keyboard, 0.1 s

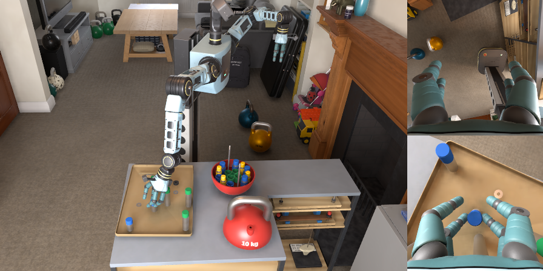R -213 1090 1098, -43 88 -21, -44 0 90, 38, tips 19 -27 131, 19 27 131, -19 19 131, -19 -20 133. L 452 732 1934, 0 100 0, -30 0 -96, 112, tips 19 66 131, 19 -66 131, -19 -66 131, -19 66 131. Base. Camera 1158, 1 56 83, 100 -2 0

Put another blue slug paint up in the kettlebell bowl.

R> x1
